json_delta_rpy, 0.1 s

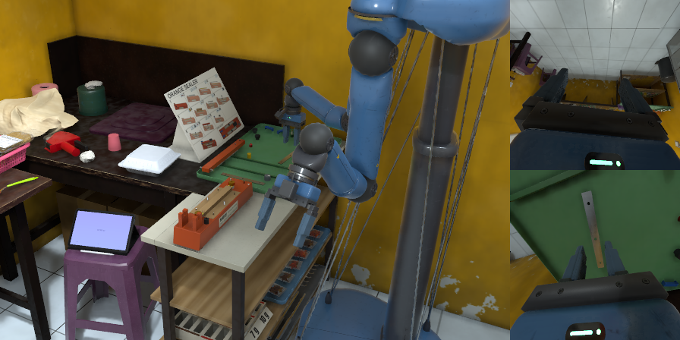R 381 -437 72, 0 1 -100, 96 -29 0, 36. L 227 543 278, 23 52 -82, -91 41 0, 94. Base. Camera 43 1523 932, 21 -87 -45, -97 -25 2

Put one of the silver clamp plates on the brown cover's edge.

{"right": {"position": {"x": 0.2, "y": -0.5, "z": -2.4}}}
